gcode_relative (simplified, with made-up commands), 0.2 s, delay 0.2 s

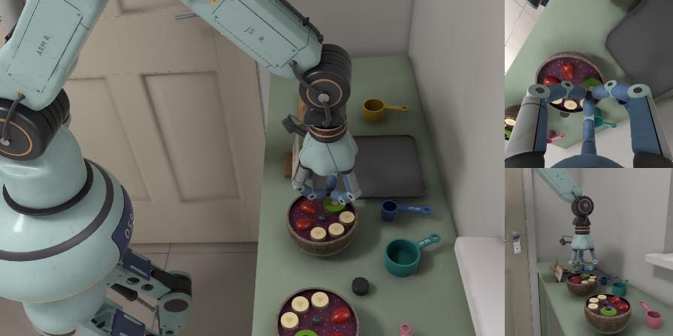R 480 -95 947, 1 0 -100, 99 17 1, 11, tips 0 -13 132, 12 7 132, -12 6 132. Camera 389 -707 1641, -4 71 -70, 99 -5 -11

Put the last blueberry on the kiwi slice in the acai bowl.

G91 G1 X0.5 Y-0.3 Z-4.9 A0.0 B0.0 C0.0 S0.0
